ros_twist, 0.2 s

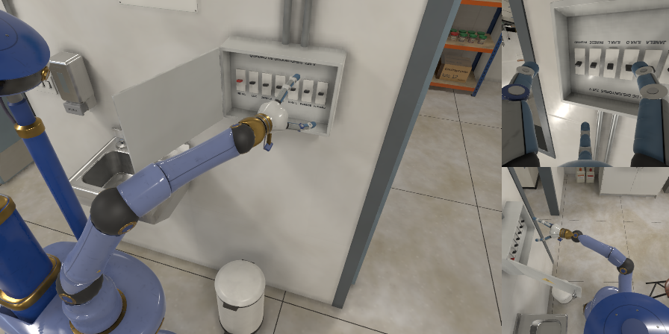R 475 557 1377, 31 95 -10, -82 32 48, 142, tips 0 -82 146, 71 41 147, -71 41 146. Camera 640 -316 1909, -24 71 -66, 95 32 0

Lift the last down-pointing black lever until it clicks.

finished: true
